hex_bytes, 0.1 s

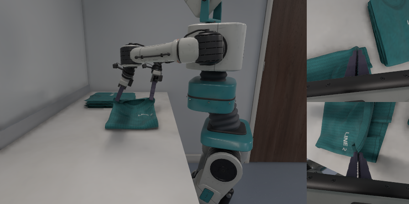R -12 296 1190, -18 90 -39, -11 37 92, 4. L -221 296 1180, -40 87 29, 9 -27 96, 4. Base. Camera 399, 0 26 97, 100 -1 0

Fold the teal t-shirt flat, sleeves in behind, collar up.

7F582E8478147FC7F7F9B7DF8148587E0805808FE6800800800
